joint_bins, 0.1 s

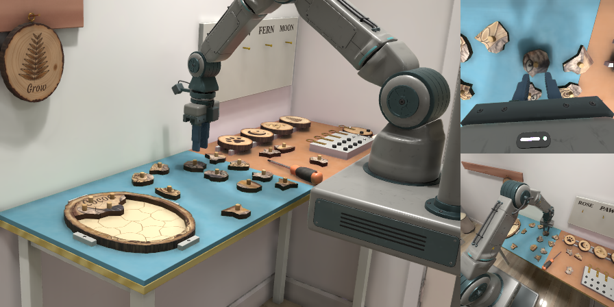R joints 5 51 -3 86 4 43 -14, 642 -77 850, 0 1 -100, 6 -100 -1, 28. Torso joints 544. Base. Camera -277 1208 1331, 51 -80 -30, -83 -55 6

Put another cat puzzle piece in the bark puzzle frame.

136 132 129 122 127 130 119 66 128 128 128 128
